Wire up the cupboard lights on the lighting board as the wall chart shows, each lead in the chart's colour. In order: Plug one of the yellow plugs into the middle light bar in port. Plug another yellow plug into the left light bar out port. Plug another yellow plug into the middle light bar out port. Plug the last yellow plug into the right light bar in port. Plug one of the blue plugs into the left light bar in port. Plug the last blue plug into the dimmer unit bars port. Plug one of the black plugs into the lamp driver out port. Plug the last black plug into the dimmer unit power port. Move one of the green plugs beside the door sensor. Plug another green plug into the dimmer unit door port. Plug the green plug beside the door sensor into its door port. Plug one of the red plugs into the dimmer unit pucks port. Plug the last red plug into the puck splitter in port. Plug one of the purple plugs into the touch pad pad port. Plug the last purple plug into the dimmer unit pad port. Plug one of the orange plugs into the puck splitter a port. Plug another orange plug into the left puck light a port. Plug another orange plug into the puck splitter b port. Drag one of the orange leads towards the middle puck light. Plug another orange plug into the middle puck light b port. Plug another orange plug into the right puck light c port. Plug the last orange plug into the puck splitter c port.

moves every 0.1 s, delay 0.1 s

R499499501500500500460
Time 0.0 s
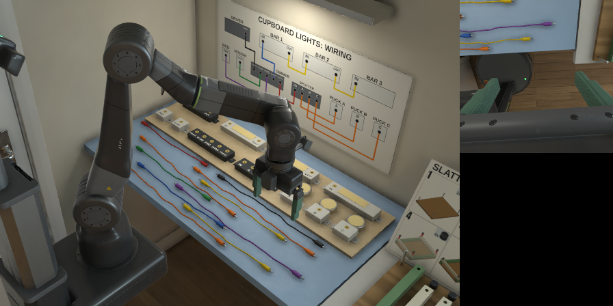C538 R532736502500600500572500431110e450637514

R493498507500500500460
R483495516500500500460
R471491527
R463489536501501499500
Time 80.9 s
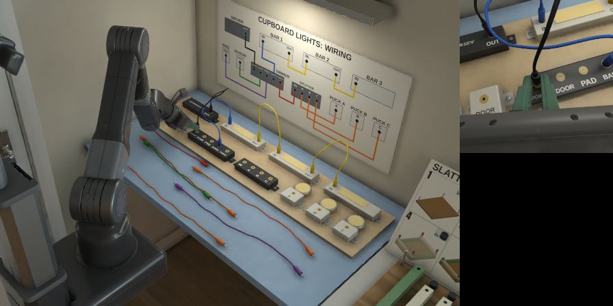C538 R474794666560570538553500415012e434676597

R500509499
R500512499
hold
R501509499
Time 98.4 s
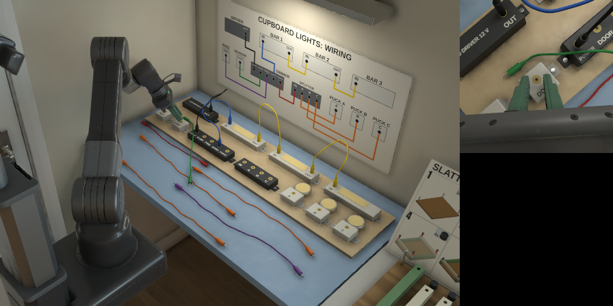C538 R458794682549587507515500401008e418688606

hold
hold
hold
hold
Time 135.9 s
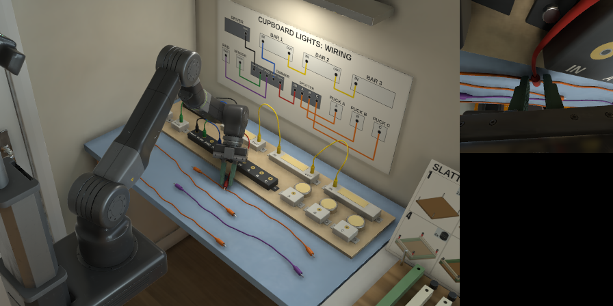C538 R502805601486577438597500477012e467690594

hold
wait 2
R501489499504500500500
R502479500509500499500
R503473499516500496500
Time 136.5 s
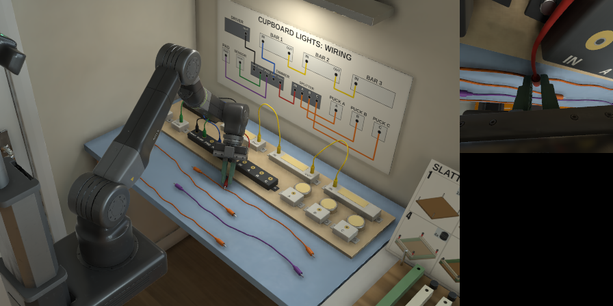C538 R502803601486580441597500477012e467688593

R504473499522499494500
R507473500528499494500
R510474501531499494500
R513478501533499493500
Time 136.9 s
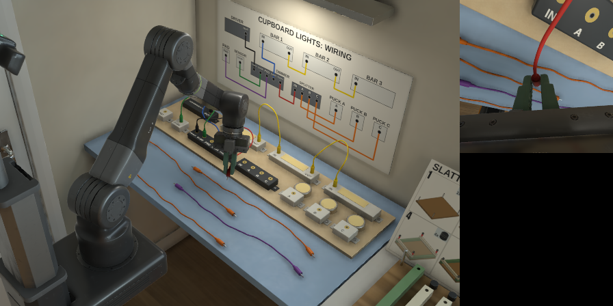C538 R504791601494596473598500479012e463668579

R514483502533498493500
R514487504533498493500
R514489506533499493500
R512492507530499494500
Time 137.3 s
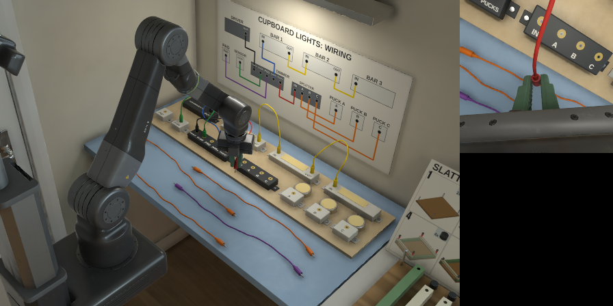C538 R510785603503598521598501481012e461654561

R509496508526499495500
R507498511525499496500
R505500517524498496500
R505500522524498496500
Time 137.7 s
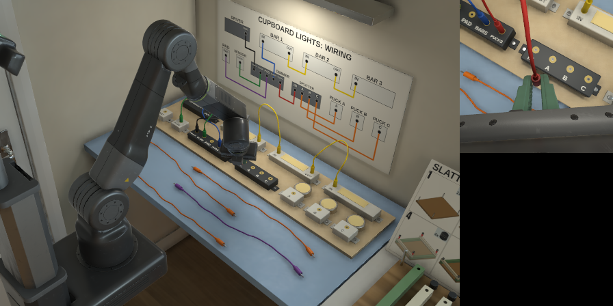C538 R515783607510582557598500482012e467653552

R506503529517499497500
R507506535
R503511530
R500515518
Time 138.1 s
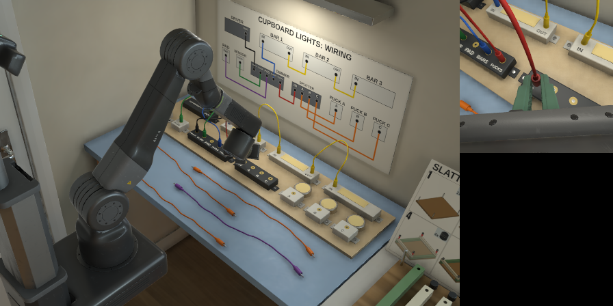C538 R518786620512569571599500483012e476659554

R500511507
hold
hold
hold
hold
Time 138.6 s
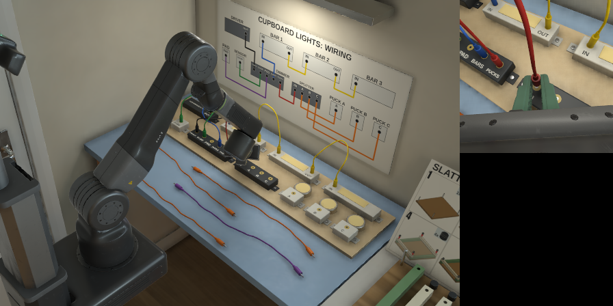C538 R518790623512569571599500483012e479663558

hold
R498499501
hold
hold
hold
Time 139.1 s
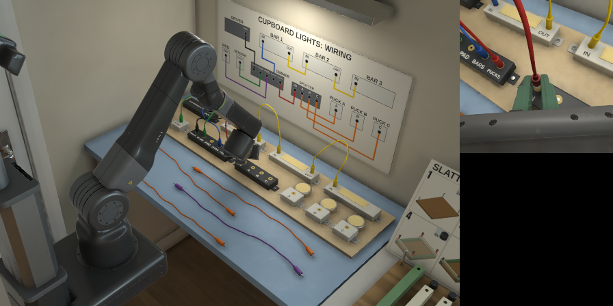C538 R518790623512569571599500483012e478663558

R499501499497499501500
R499502500494500501500
R499502500495500500500
R500502500
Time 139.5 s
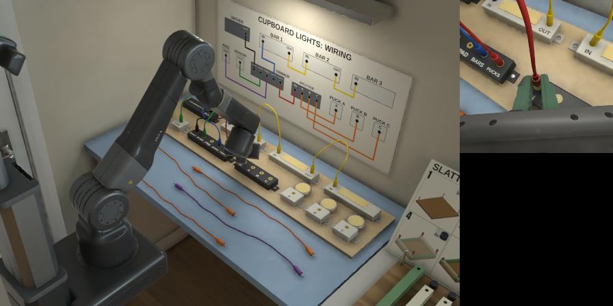C538 R517790623511573568599500484012e477663559

R500503499
R499503499
R499503499
R499504500
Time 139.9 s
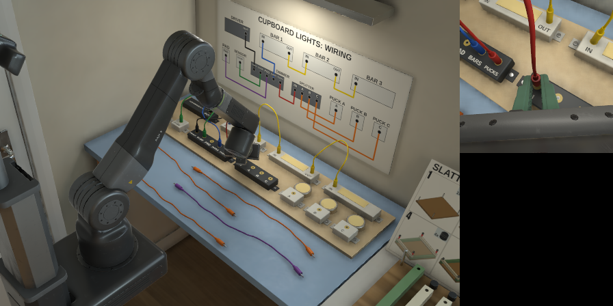C538 R518792623511573567599500484012e477663560

R499507500498500500500
R499510500496500501500
R499511500495500501500
R499510500
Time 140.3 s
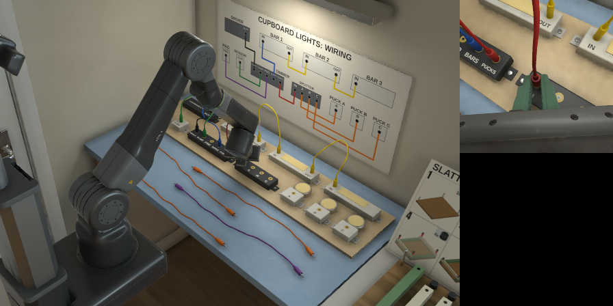C538 R518794623511575565599500484012e478665562

R499511499500500500500
R499511499502500500500
R498510499504500500500
R499507499505500499500
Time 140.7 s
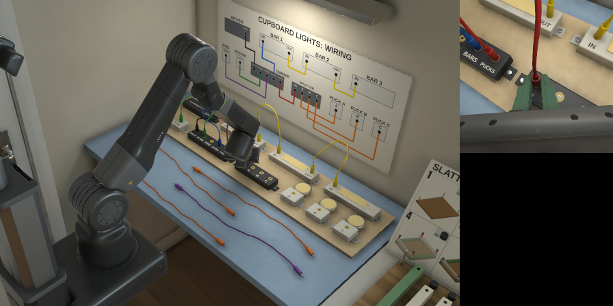C538 R518796623511573567599500484012e479666562

R499505499501500500500
R499505500495500501500
hold
hold
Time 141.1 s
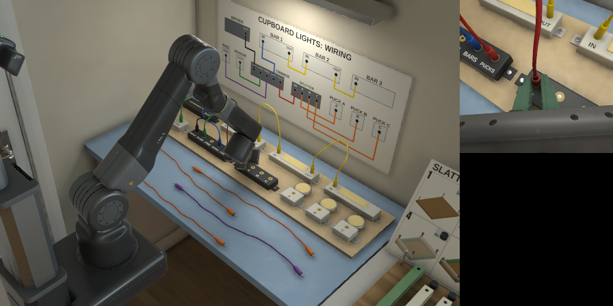C538 R518796623511572568599500484012e481666561

hold
R499502500
R499500500498500501512
hold
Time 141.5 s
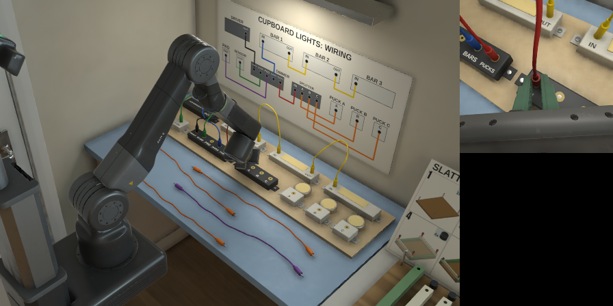C538 R518796623511573568599500484012e480666561

hold
hold
R499499500
hold
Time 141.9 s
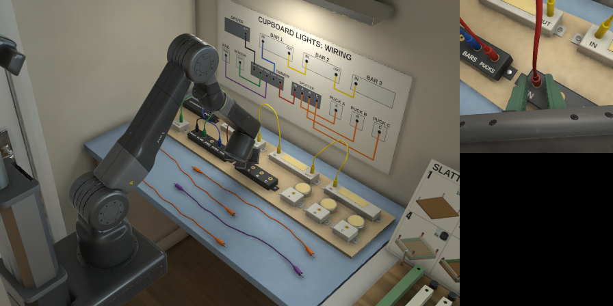C538 R517796623511574567599501484024e480666562

R499497497
R497487488
R495477476500501500500
R492479461501503502500
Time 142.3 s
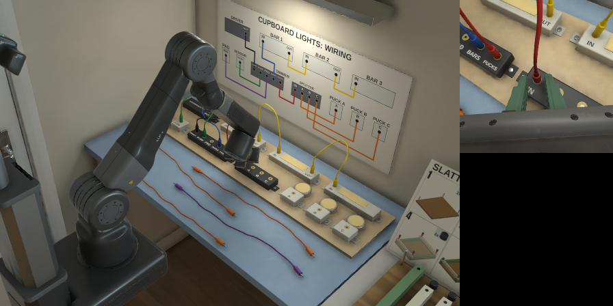C538 R517792620511574567599500484024e478664560

R490488452501506507500
R487495458502512516500
R483498470502518524500
R478499482502520528500
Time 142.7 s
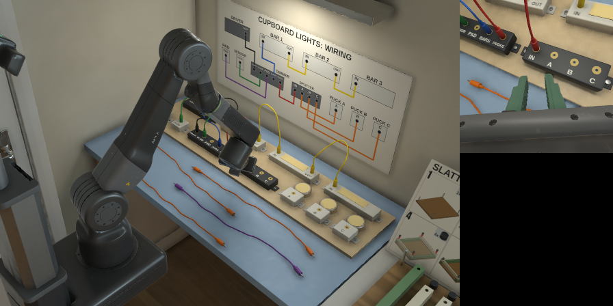C538 R512787602508574567594517470024e476656548

R475500489502519530500
R475500494501518530500
R476500495500518530500
R476500496499518530500
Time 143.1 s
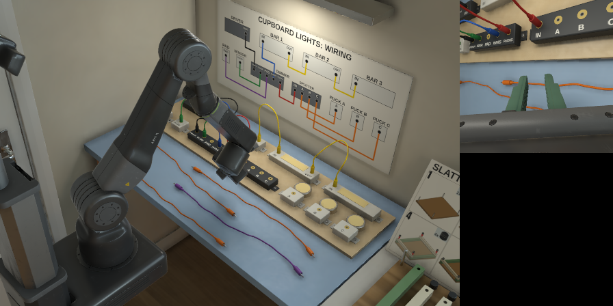C538 R502787598495573568566554447024e476655546

R478501496498518531497
R479501497497518531500
R479502497495517531500
R479502496494517530500
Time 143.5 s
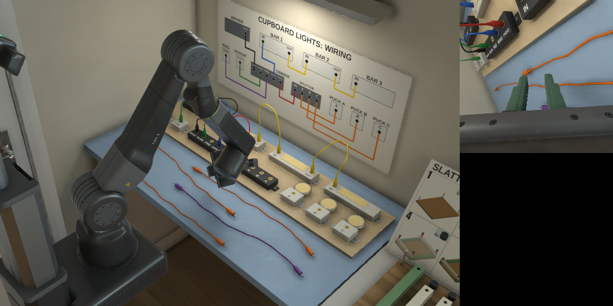C538 R493788596480570569519572433021e477656546

R479501496493516530500
R479501496491516530500
R479503496490515531500
R478504496489514531500
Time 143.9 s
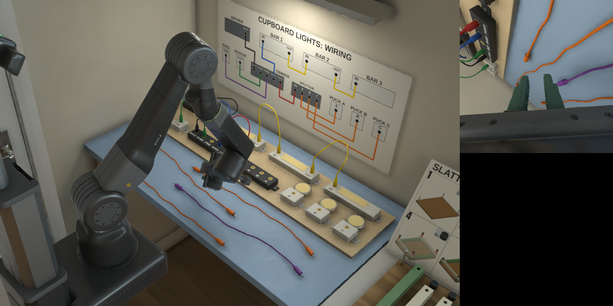C538 R484789595466566567470560426021e480658548

R478505496487513530500
R477508496486512529500
R478510496486511527500
R481510496487508523500
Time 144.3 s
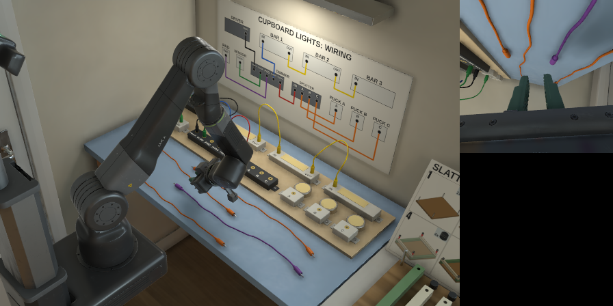C538 R475792593450560563436524427021e484663551

R484509497490506518500
R490505498494503510500
R496502499
hold
